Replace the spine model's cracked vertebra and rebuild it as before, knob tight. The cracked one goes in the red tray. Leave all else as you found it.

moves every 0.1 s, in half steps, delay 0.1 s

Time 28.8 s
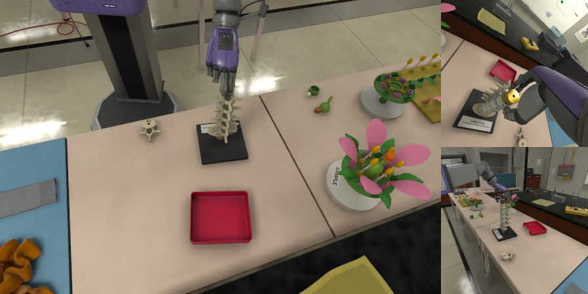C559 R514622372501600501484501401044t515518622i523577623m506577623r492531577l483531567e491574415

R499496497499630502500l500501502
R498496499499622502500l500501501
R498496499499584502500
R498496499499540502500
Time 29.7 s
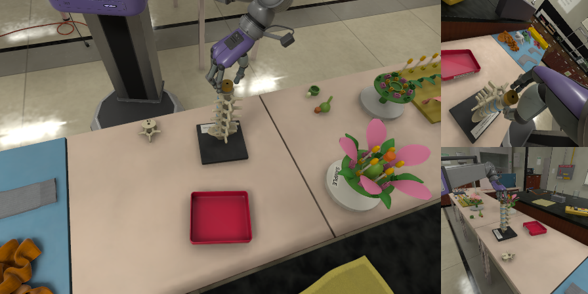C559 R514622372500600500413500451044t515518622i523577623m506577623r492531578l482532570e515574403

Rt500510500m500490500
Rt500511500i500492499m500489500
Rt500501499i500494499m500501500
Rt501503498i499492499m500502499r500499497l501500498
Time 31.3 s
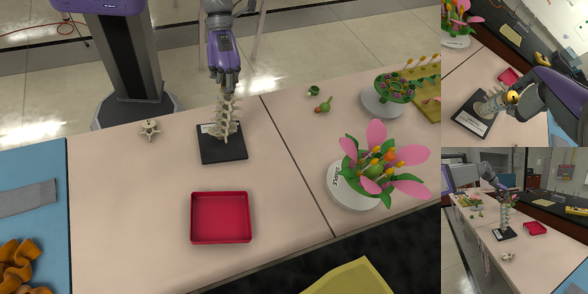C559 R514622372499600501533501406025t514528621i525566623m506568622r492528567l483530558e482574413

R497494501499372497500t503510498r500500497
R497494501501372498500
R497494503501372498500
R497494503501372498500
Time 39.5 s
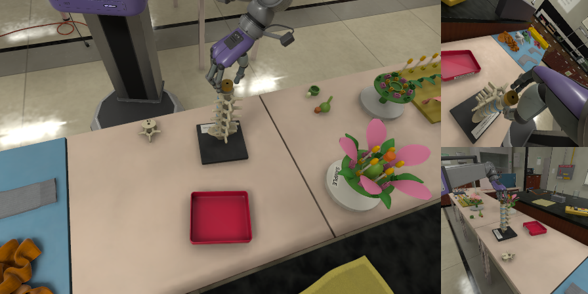C559 R514622372500600500413500451044t515518622i523577623m506577623r492531578l482532570e515573403

R499498502500500500500t500504500i500497500m500496500
Rt500507500i500493500m500493500
R497498501t500510500i500490500m500490500
Rt500511500i500489500m500489500
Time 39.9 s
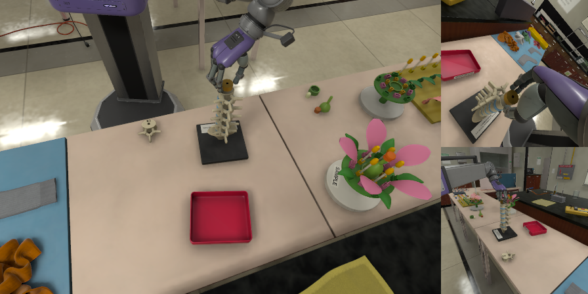C559 R514622372500600500413500451035t515523622i523572623m506572623r492531578l482532570e515573403

Rt500503499i500499500m500498500
Rt500506497i500499499m500498498r500499497l501499498
Rt501511496i499497499m500497498r500499496l501499496
Ri499495499m500496498r500499496l502499496
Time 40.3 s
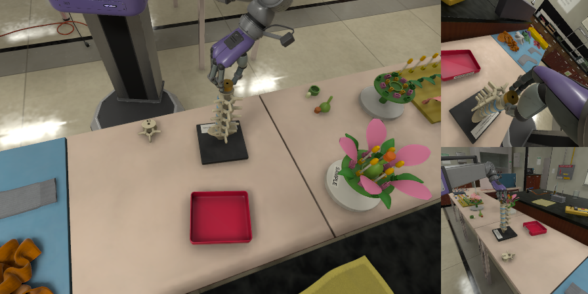C559 R514622372500600500413500451027t515527622i523569623m506568623r492531577l482532569e515573403

R497498501500476500500t501511497i499494499m500495498r500499496l502499496
R497498501500432500500m500494498r500499496l501499496
R497496501500392500500i500494499r500499496l501499496
R499496502498376499500m500495499r500499496l501499496
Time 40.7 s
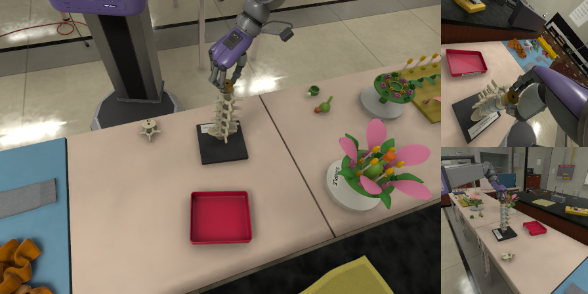C559 R514622372500600500428500431025t515528621i523568623m506567622r492530573l484531563e512574406

R499496502498370499500r500499496l501500497
R499496502498370499500
R499496502499370497500m500494498r500499496l500500498
R499496502499374497500
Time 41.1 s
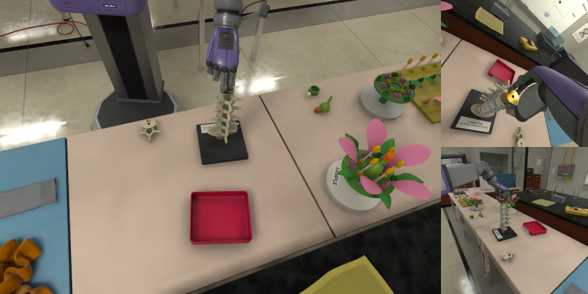C559 R514622372499600500503500400025t515528621i524568623m506567623r492529569l484530560e492574415

R499496502499372497500r500500496l500501499
R499496502501374498500
R499496502501372498500
R499494502502372496500t503510498r500500497l500500499
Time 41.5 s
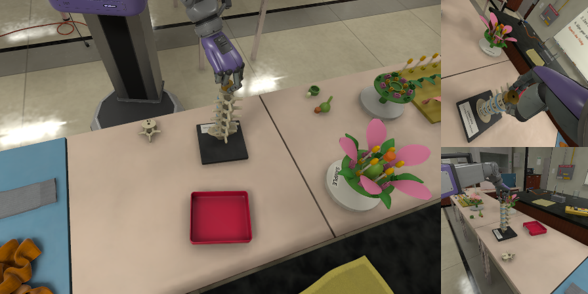C559 R514622372499600500575501434025t514528621i524568623m506568623r492528566l484531557e475574407

R499494502501372498500
R501494503501372498500
R501494503501396498500
R499494502502440496500
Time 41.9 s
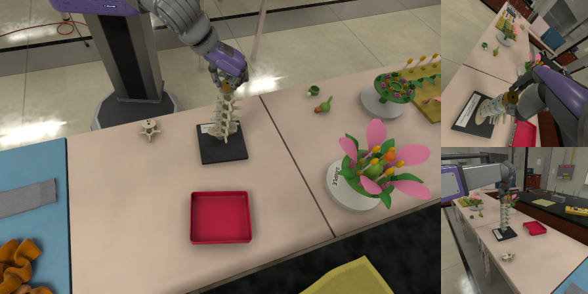C559 R514622372499600499599501510025t515527622i524567623m506567622r492528565l483531556e471573388

R498496504
Rt501513496m500497499r500501498
hold
Rt501510497i499497499r500500499
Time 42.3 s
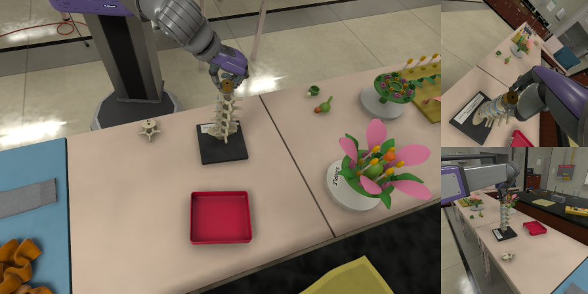C559 R514622372501600500596499527025t516527622i524567623m506566622r492529564l483531556e473574381

R498496504499506502500t501503500i500499500m500499500
R498496504499512502500t500499500i500501500m500500499r500499501
R498496504500520500500m500501500
R497498503500528500500t501499500i500501500
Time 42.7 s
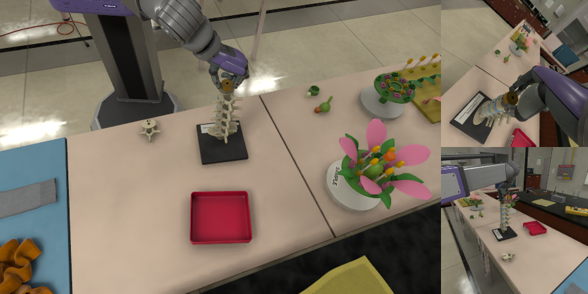C559 R515621372500600500597500523028t515525623i524568623m506567622r492528565l483531556e473573381

R497498503500548500500i500502500m500501500
R497498503500570500500t501497500i500503500m500503500
R497498503498598499500t501493499i500507500m500507500r500500503l500500502
R497498503498616499500t500493499i500507500m500508500r499501506l500500508
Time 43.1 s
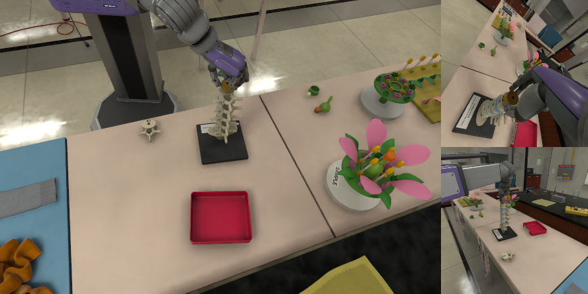C559 R514622372500600501599500489032t515523623i524571623m506569622r493528565l483531556e470574388

R497498501498628499500t500496499i500505500l499500507
R499496502498628499500t499499500r499503507l499501510
R500496500497628501500
R500496500497628501500r500502505
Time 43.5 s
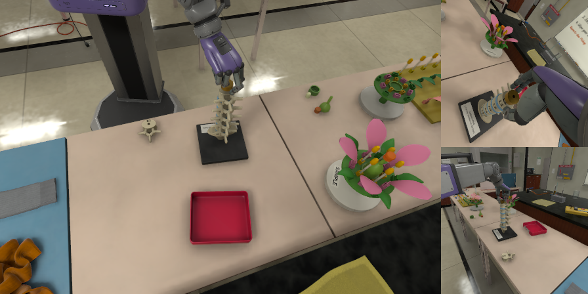C559 R514622372500600502561501421044t515518622i524577623m506576622r492530573l482531565e474574407

R498496499497630501500
R498496499497630501500r500500502l500501502
R498496499497630501500l500501502
R498498499498630504500l500501502
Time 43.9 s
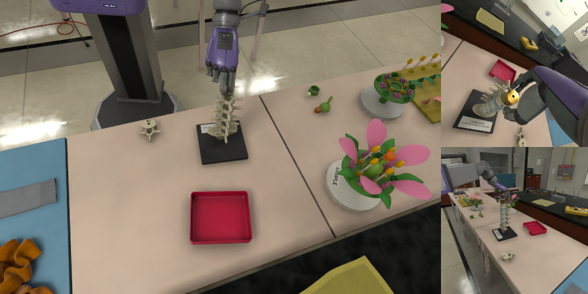C559 R514622372501600501483501402044t515518622i524577623m506576622r492531577l482532569e491574414

R498498499498630504500
R500498500499622502500
R500496500499582502500
R497496501501538503500
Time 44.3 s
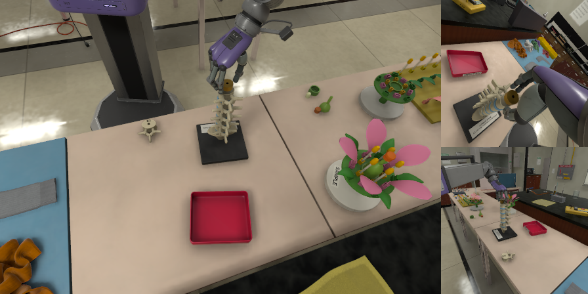C559 R514622372501600500417501444044t515518622i524577623m506576622r492531578l482532570e512573407

hold
hold
hold
Rt500504500i500497500m500497500
Rt500507500i500493500m500494500
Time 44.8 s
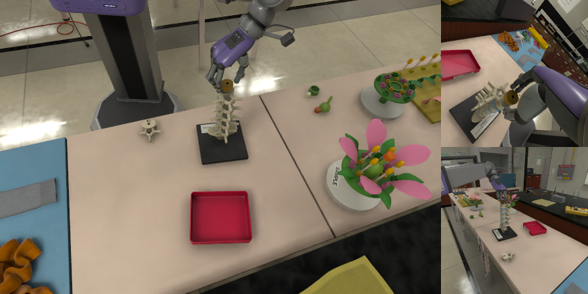C559 R514622372500600500413500451044t515518622i524577623m506576622r492531578l482532570e515573403

Rt500510500i500490500m500491500
Rt500511500i500489500m500489500
Rt500501500i500499500m500499500
Rt501505498i500499499m500500499r500500498l501500499
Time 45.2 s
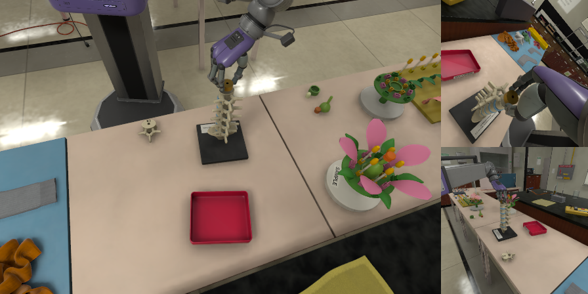C559 R514622372500600500413500451026t515526622i524568623m506567623r492531578l482532570e515573403

Rt501510496i499497499m500498498r500499496l502499496
Rt501511497m500496499
R497498501500476500500t501510497i499494499m500495499r500499496l502499496
R497498501500432500500r500499496l501499496
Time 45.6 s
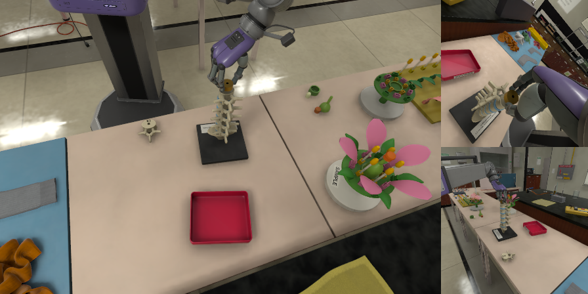C559 R514622372500600500413500451026t515527621i524568623m506568622r492530575l483531566e516573403

R497498501498392499500t501510498i499493499m500495499r500499496l501499496
R497496501498376499500t500509498i500495499r500499496l501499496
R497496501498372499500t500510497i499494499r500499496l501500496
R499496502501372498500t500511497r500499496
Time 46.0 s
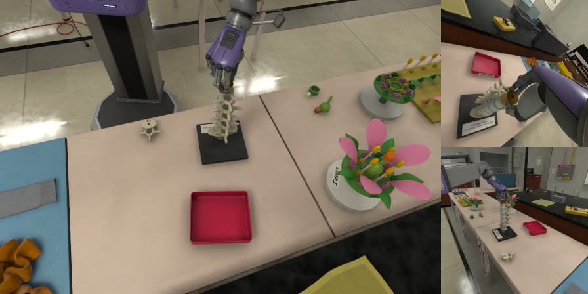C559 R514622372499600500462500407025t516527622i524568623m506567622r492529571l484530561e503574412

R499496502499372497500r500499496
R499496502499372497500t500510497m500495498r500499496l500500498
R497496501499374497500
R498496499501372498500
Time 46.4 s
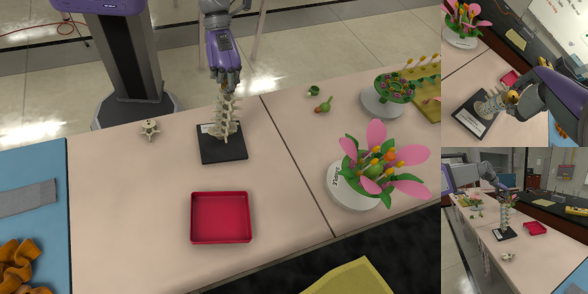C559 R514622372499600500543501409025t515528621i523568623m506568623r492528567l484530558e482574413

R500496500502372496500m500494498r500500497l500501499
R500494500502372496500
R499494502502372496500
R499494502501372498500
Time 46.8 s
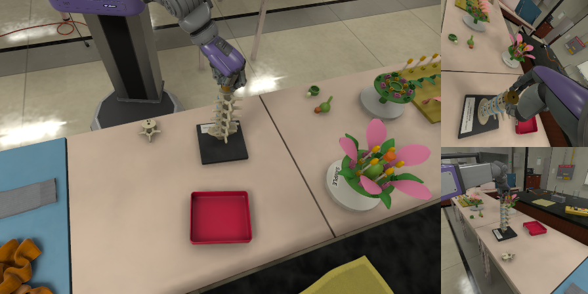C559 R514622372499600500595501470025t514527622i523567623m506567622r492528565l483531556e471574398

R499494502501396498500
R499494502501440498500
hold
hold
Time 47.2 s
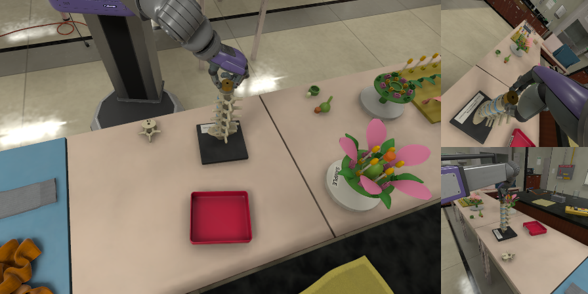C559 R514621372500600499596500527025t515526622i523567623m506567622r492528564l483531556e473573381

hold
R499494502500506500500t500506499i500498500m500498500
R499496502500510500500t501500500i500499500m500499500r500500501
R498496504500518500500t500499500i500501500m500501500r500500501
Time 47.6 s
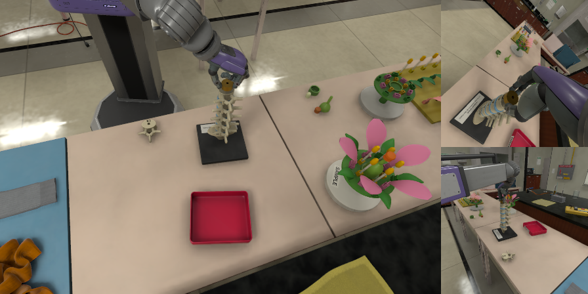C559 R514621372500600500597500525026t515526622i523567623m506567623r492528564l483531556e473573381

R497496503500526500500r500500499
R497498501500548500500t500500499i500502500m500501500r500500499
R497498501500570500500t500499500i500502500m500502500
R497500501500598500500t500496500i500505500m500505500r500500501
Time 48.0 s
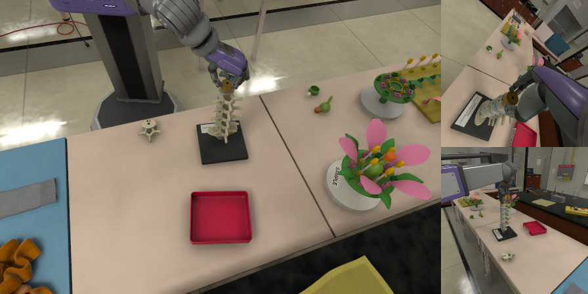C559 R514621372500600500600500503029t515524622i523569623m506568623r492528565l483531556e471573385

R497498503498616499500t500494500i500507500m500508500r499501505l500500502
R497498503498626499500r499501506l499500507
R498496504498628499500i500504500r499503507l499501511
R499498502498626499500r500502508
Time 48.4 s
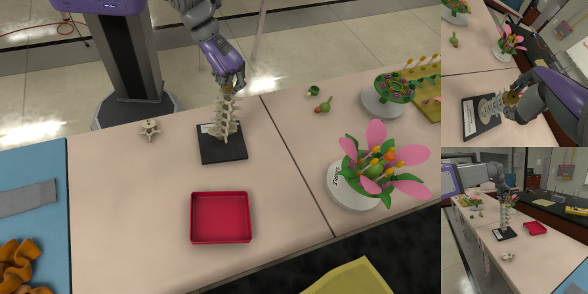C559 R514622372500600501576501435042t515519622i523575623m506576623r491529570l483531560e472574403

R500498500497628501500r500501503l500501503
R498498499497628501500r500501503l500501502
R498496499497630501500r500501502l500501504
R498498499499632502500r500501503
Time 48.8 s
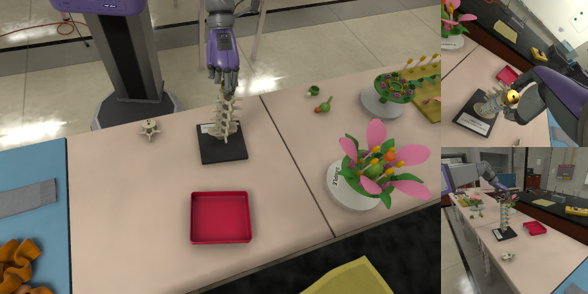C559 R514622372501600501504501400043t515518622i523576623m506577623r491531576l482532567e486574414

R498498499498630504500l500500502
R498498499501630503500l500500501
R497498501501622503500l500500501
R497498501501582503500
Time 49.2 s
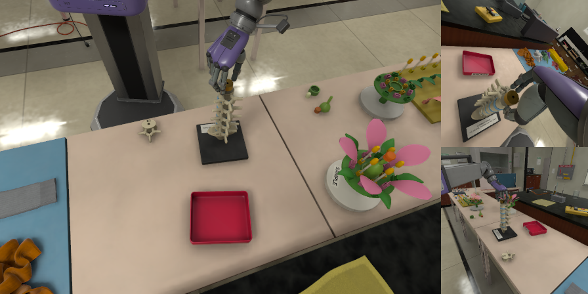C559 R514622372502600500428501430043t515518622i523576623m506577623r491532578l482532570e507573410

R497498501501538503500
R497498501501510503500
hold
hold
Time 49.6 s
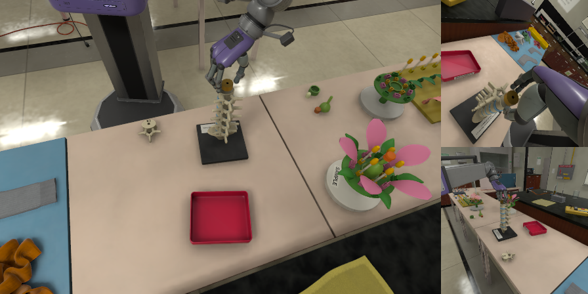C559 R514622372500600499412500452043t515518622i523576623m506577623r491532578l482532570e515573403

Rt500503500i500497500m500497500
Rt500507500i500494500m500494500
Rt500510500i500491500m500490500
Rt500511500i500489500m500489500
Rt500501500i500495500m500499500
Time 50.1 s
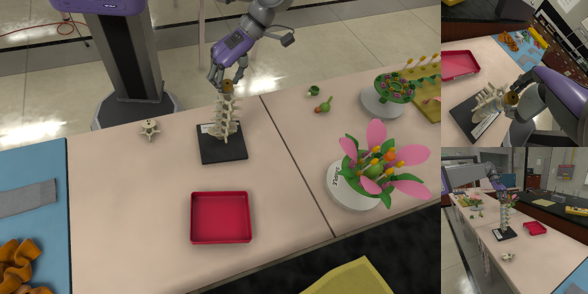C559 R514622372500600500413500452032t515524622i523571623m506571623r491532578l482532570e515573403

Rt501502499i500501500m500501500r500499498l501500499
Rt501507497i500500499m500499498r500499496l501499496
Rt501507498m500499499l502499496
R497498501500476500500t501509498i500495499m500496499r500499496l502499496
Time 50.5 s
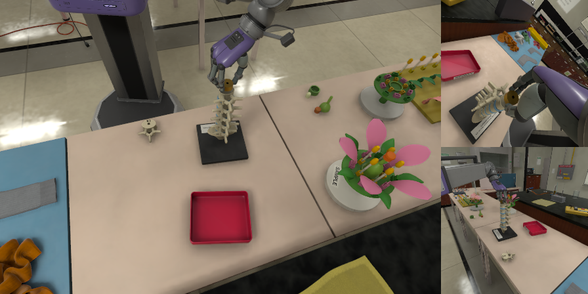C559 R514622372500600500413500451028t515525622i524568623m506568623r492531577l482532569e516573403

R497498501500432500500r500499496l502500496
R497496501500392500500m500496499r500499496l501499496
R497496501500376500500r500499496l501499496
R497496501498372499500t500510498i499495499m500496499r500499496l500499496
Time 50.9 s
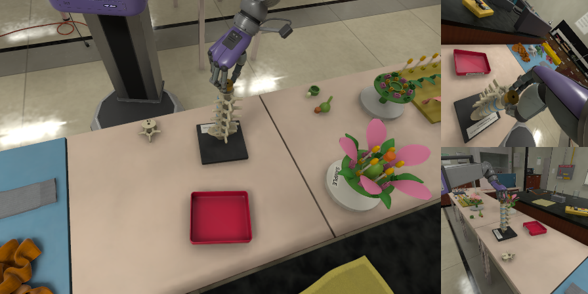C559 R514622372500600500435500424026t515527621i524567623m506567622r492530573l484531563e508573409

R497496501499372497500t500511497m500495499r500499496
R497496501499370497500i499494499r500499496l500500498
R497496501499370497500t501511497r500499496l500501498
R497496501499370497500r500500496
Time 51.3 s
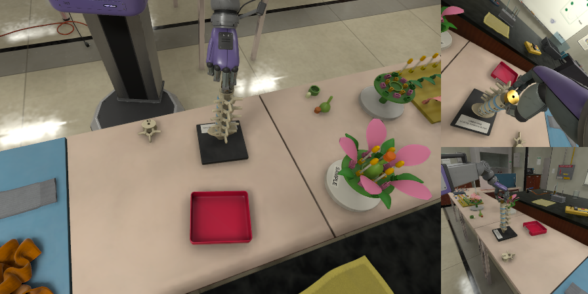C559 R514622372499600501512501401025t515527621i524567623m506567623r492529569l483530559e487574414

R498496499499372497500
R500494500501372498500
R500494500502372496500i499493499m500494498r500500497l501500500
R500494500502372496500
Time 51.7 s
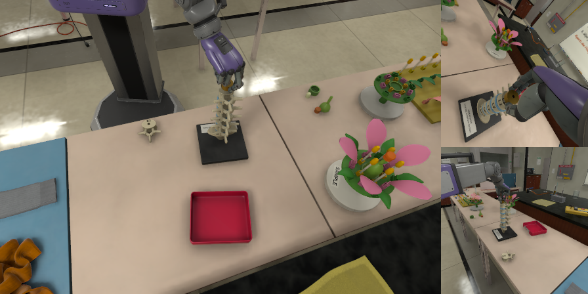C559 R514622372498600500582501443025t515527621i524567623m507567623r492528566l483531557e472574403

R499494502502372496500
R499494502501396498500
R500494500503440499500
R499496502
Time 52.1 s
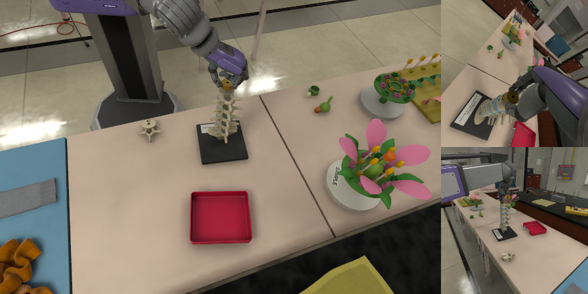C559 R514621372500600498598501518025t515527622i524567623m507567623r492528565l484531556e472573384

R499496502503496499500
hold
hold
R499484502
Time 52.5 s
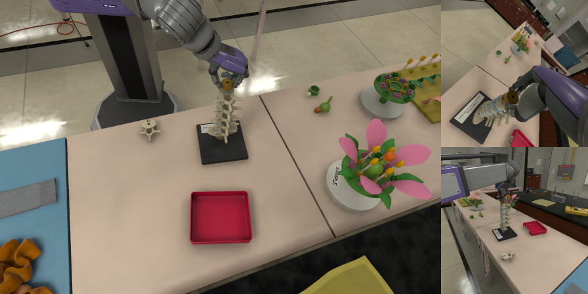C559 R514621372500600499596500527025t515527622i524567623m507566623r492528565l484531556e473573381

R498472504
R498460505
R497460512500502500500
R492478532500508500500
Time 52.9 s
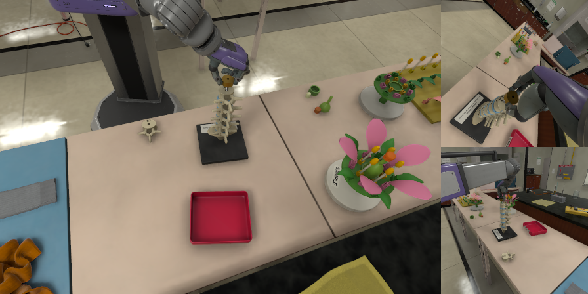C559 R514617372500600500596500527025t515527622i524567623m507566623r492528565l484531556e473570381

R487500553500516500500
R483516571500528500500
R482526578500538500500
R483534576500542500500
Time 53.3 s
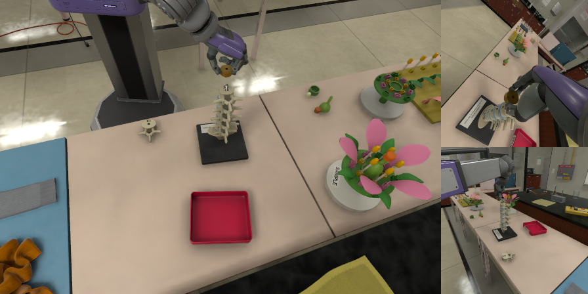C559 R513616380500600500598500518025t515527622i524567623m507566623r492528565l484531556e470569391

R485542572500544500500
R488548565500544500500
R488556560500544500500
R490564551500544500500
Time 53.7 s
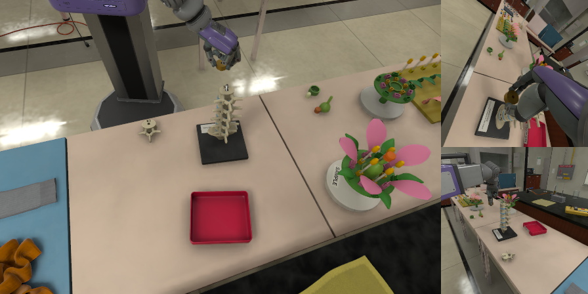C559 R510624394500600500599500489025t515527622i524567623m507566623r492528565l484531556e465576411

R493572541500544500500
R497576531500544500500
R499578522498544499500
R500578515498542499500
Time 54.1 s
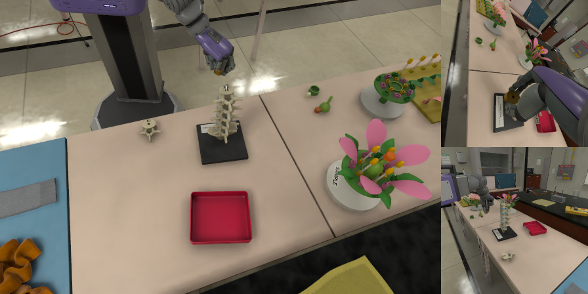C559 R509638402500600500592501461025t515527622i524567623m507566623r492528565l484531556e463587426

R500580511500544500500
R499582506500544500500
R501582503500544500500
R502582501500544500500
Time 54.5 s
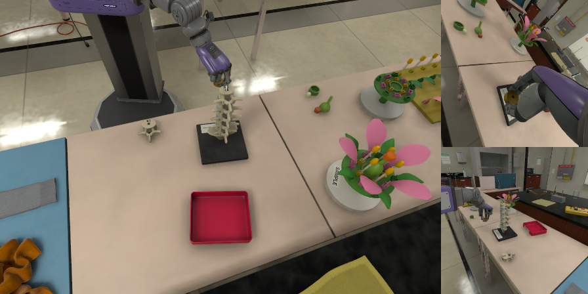C559 R510653404500600500577500437025t515527622i524567623m507566623r492528565l484531556e466600434

R502582501500546500500
R500582500500546500500
R500580500500544500500
R500580500499540502500
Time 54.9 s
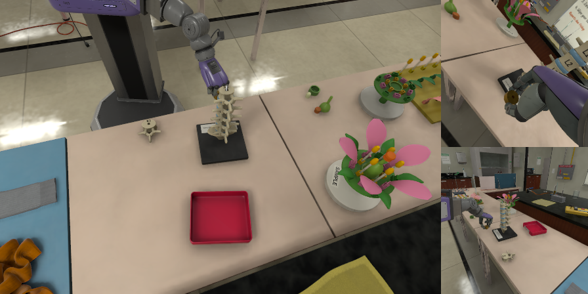C559 R510669404500600500556501417025t515527622i524567623m507566623r492528565l484531556e471613438

R499576502499534502500
R497560501500522500500
R497544501
R498528499
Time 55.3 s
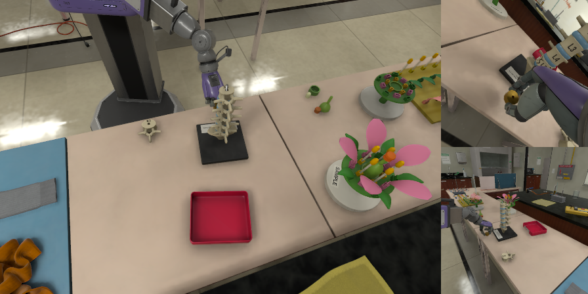C559 R510685404499600500536501407025t515527622i524567623m507566623r492528565l484531556e476626441

R498522499
hold
hold
R497500501
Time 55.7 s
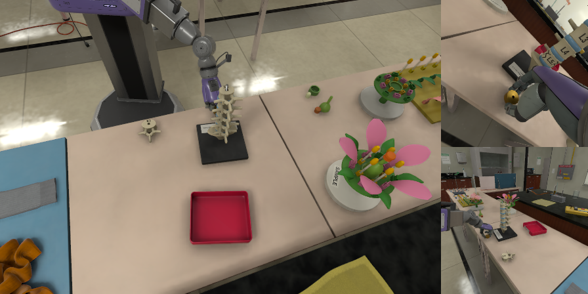C559 R510688404499600500535501406025t515527622i524567623m507566622r492528565l484531556e477629440

hold
hold
R500502500
R500504500
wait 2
Rt501509498i499496499m499496499
Rt500503500i500499500m500499500r500500499
Rt500499500i500501500m500501500r500500501l501500500
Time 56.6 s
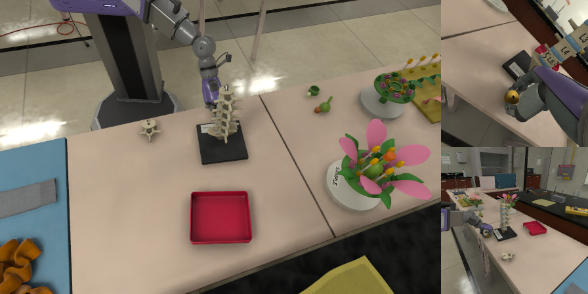C559 R510689404499600500535501407025t515526622i524567623m506566623r492528565l484531556e477629440

Rr499500500l499500500
Rt500499500i500501500m500501500r500500499l499500500
Rt500499500i500501500m500501500r500500499l500500501
Rt500497500i500503500m500503500l501500500
